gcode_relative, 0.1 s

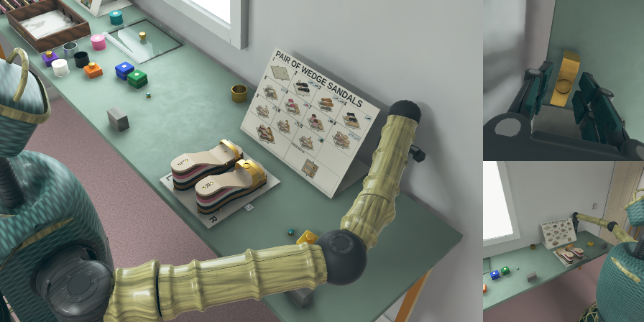R 963 -315 55, 0 0 -100, -100 6 0, 41. Base. Camera -39 -826 1138, 46 54 -70, 76 -65 0

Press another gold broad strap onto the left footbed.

G91 G1 X0.6 Y-0.5 Z0.1 A0.0 B0.0 C0.0 S28.7
